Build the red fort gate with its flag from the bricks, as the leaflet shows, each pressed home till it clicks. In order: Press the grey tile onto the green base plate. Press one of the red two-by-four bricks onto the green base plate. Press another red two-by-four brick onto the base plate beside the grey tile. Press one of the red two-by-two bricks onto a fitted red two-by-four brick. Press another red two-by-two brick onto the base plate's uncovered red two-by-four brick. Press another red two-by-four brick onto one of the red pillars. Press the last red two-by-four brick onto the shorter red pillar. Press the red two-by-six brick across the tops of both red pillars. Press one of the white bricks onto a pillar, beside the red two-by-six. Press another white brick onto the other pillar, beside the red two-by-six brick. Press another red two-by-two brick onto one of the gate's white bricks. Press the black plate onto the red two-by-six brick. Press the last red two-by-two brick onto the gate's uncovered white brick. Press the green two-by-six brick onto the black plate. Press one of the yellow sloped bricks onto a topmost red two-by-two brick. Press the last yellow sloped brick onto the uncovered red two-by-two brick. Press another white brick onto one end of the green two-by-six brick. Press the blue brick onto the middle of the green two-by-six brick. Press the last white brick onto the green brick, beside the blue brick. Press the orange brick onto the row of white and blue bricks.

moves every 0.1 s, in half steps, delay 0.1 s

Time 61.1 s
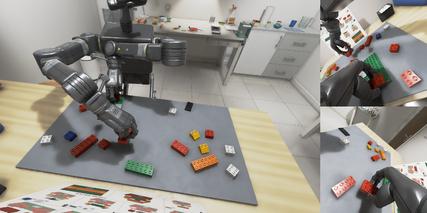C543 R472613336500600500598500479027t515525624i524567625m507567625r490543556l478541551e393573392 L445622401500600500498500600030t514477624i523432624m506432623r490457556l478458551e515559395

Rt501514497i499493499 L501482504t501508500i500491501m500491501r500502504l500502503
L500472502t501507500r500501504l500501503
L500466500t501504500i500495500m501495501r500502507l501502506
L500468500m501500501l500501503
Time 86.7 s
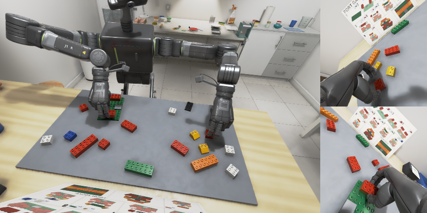C543 R446618368500600500503500400027t515525624i523567626m506567625r490543556l478541551e369549406 L556616348500600500519500598044t515482624i524424625m506424625r490460566l479461560e589577445

hold
R498502502500502500500 L498508502
R496508501500504500500 L498518502e501496504
R498510500 L497526504e501502504
R498508502t501513497i500493498m500494498r499500501 L498522502t500496500i500502500m500503500e501502504
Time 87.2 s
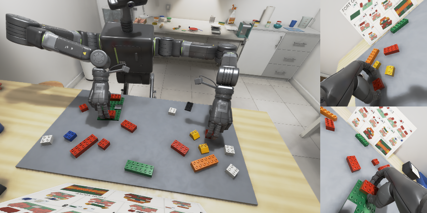C543 R446619368500600500501500400027t515525624i523567626m506567625r490543556l478541551e369549406 L556619348500600500519500598044t515482624i524424625m506424625r490460566l479461560e589577445

R498508502t502527492i499486496m500487496r500499502l500500501 L497518504t500494500i500505500m500505500
R498512502t504540483i498479492m499481492 L500510502t500494500m500505500
R498518502t505543481i497478492m499480491r499500500 Lt500495500i500504500m500505500
R498526502t505543480i496478492m499480491r500501499l501500499 Lt500496500i500504500m500505500
